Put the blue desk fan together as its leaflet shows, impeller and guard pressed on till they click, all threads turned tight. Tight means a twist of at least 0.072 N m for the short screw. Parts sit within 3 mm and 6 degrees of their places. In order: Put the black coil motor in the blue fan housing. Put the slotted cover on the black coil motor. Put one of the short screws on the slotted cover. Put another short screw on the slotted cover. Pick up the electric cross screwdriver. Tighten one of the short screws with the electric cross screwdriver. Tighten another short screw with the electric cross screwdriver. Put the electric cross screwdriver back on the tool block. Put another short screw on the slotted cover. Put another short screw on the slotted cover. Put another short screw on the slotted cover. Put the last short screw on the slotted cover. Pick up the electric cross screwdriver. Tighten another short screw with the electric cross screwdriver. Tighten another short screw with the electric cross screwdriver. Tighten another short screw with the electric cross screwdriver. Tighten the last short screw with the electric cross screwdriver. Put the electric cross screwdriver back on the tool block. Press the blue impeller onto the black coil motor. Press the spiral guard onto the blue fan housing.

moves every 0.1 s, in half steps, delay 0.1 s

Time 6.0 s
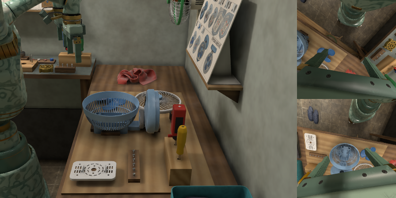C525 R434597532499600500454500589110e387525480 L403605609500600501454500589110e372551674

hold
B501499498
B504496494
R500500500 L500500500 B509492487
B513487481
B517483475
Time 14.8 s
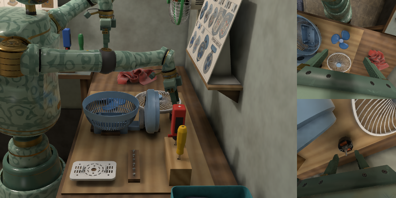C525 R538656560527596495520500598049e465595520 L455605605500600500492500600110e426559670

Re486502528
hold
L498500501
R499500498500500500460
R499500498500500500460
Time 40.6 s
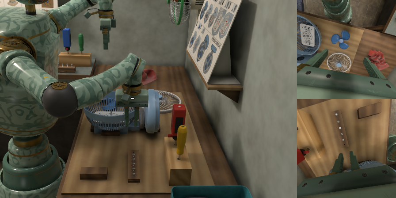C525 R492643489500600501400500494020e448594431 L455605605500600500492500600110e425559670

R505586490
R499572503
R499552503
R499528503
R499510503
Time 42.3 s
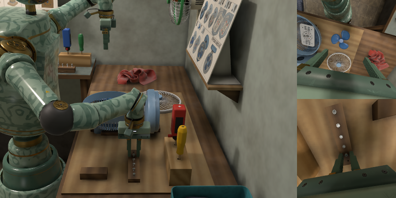C525 R494672483500600500400500494020e445606432 L455605605500600500492500600110e426559670

hold
R500500500500500500487
hold
hold
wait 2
R500498500500498500497
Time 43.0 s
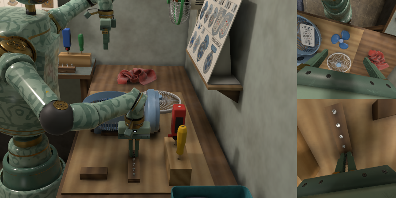C525 R494672483500600500400500494008e445606432 L455605605500600500492500600110e426559670

R500498500500498500506
hold
hold
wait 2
R498480501
R497458503
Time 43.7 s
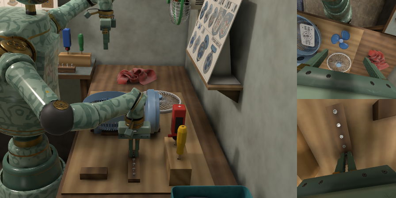C525 R495671483500600500400500493008e445606432 L455605605500600500492500600110e426559670

R492434520
R483422537500502500500
R477412547
R475408552
R472412562
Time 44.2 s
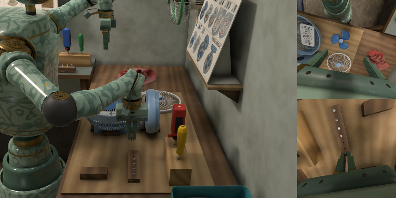C525 R491654490501600500400501494008e448599432 L455605605500600501492500600110e426559670

R468422571
R464438583
R458456591
R454476597501500502500
R453490601
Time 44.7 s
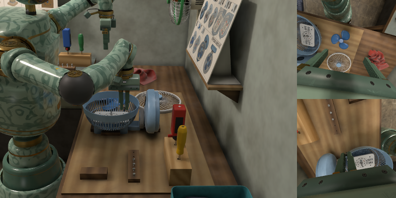C525 R482636510500600500400500494008e458587442 L455605605500600501492499600110e426559670

R453498601e544494583
R455506601
R457524594
R463546579
R477572547
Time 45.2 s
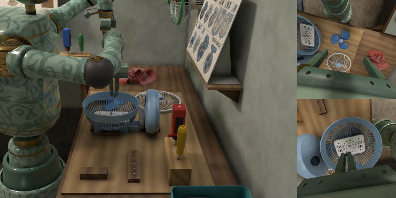C525 R470637536499600499400499494008e469585464 L455605606500600501492499600110e426558670

R492586515
R500578500503500501500
R501558497e492552496
R499532498e495532497
Re497512499
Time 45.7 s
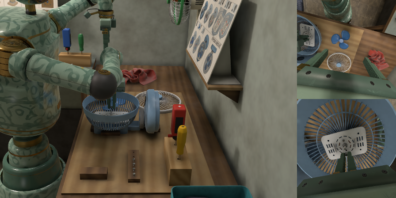C525 R467655542498600500400498494008e469599470 L455605605500600501493499600110e426559670

hold
hold
hold
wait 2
R500506500
R500514500
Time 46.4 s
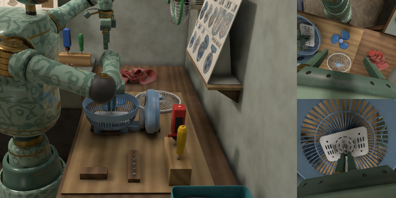C525 R467657542499600500400499494008e469600470 L455605606500600500492500600110e426559670

R498516501
R498514501
R497512499
R497510499
hold
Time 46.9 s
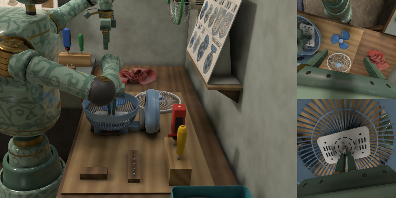C525 R467661542499600500400499494008e469603470 L455605606500600500492500600110e426559670

R500502500
hold
hold
R500498500500500500512
hold
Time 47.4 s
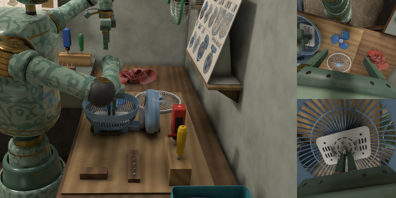C525 R467661542499600500400499494008e468604470 L455605605500600500492500600110e426559670

hold
hold
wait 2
R498472501
R498442501
R500416500
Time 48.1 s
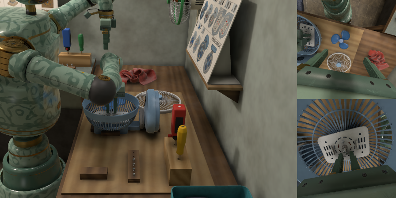C525 R467657542499600500400499494020e469602470 L455605605500600500492500600110e426559670

R500400500
R500390500e505418503
R499390498e500420500
R506392494e494420496
R516396484e489426487
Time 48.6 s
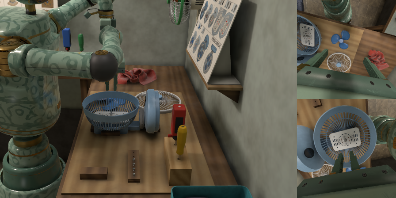C525 R467630542499600500400499494020e471582470 L455605606500600500492500600110e426559670

R536412467
R555436451
R572462437
R578484429499500498500
R582496427
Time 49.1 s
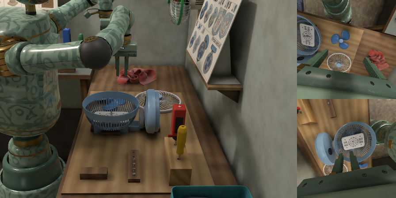C525 R479613532498600500400498494020e467570462 L455605605500600500493500600110e426559670

R583500427
R583502425
R581502425
R582502427e499522492
R583502427e504522501
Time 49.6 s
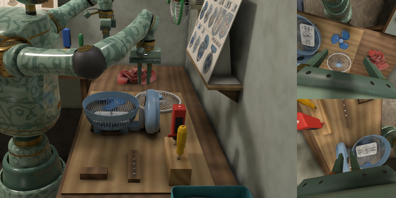C525 R503612511499600501400499494020e464574453 L455605605500600500492500600110e425559670

R582502427e506518506
R582502427
R578502430
R572502437
R557502450
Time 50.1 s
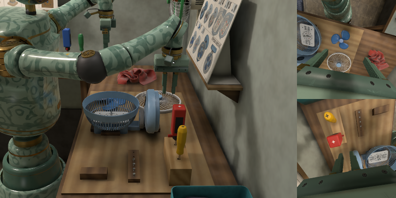C525 R525612492499600501400499494020e465578456 L455605605500600501492500600110e426559670

R541502464
R521502481
hold
R500500500497500499500
R500500500
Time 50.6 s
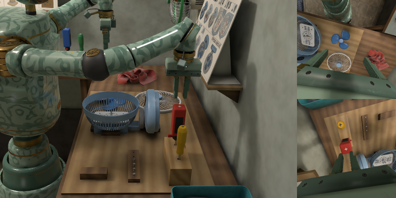C525 R533612486500600501400500494020e468578461 L455605605500600501493500600110e426559670

hold
hold
hold
R499508498500500500540
R499516496500500500540
R500518494500500500540
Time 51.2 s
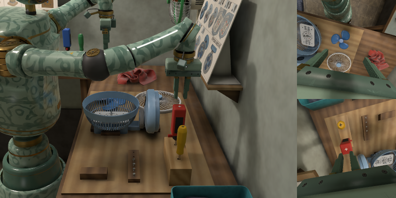C525 R533613485500600500400500494028e468578461 L455605605500600500492500600110e426559670

R500520494
R498532494
R499548496
R499560498
R498568501
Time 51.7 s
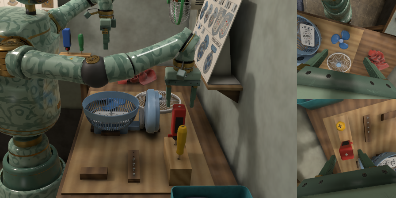C525 R533620484500600500400500494068e467584459 L455605606500600500492500600110e426559670

R498560501
R498546501
R500524500
hold
hold
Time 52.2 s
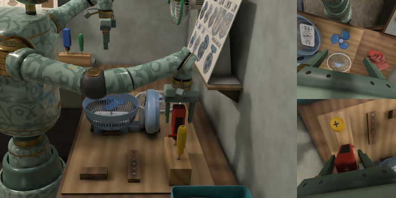C525 R533635484500600500400500494068e466592458 L455605605500600500492500600110e426559670

hold
hold
R497498499502500499460
R497498499500500500460
R498500501500500500460
R500500500500500500460
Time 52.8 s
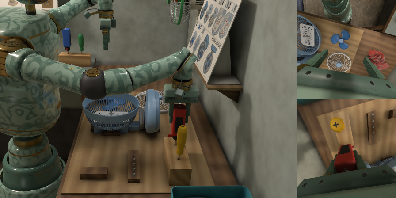C525 R533635484500600500400500494041e466592457 L455605605500600500492500600110e426559670

R500500500500500500490
R500498500500500500490
R500498500500500500490
hold
hold
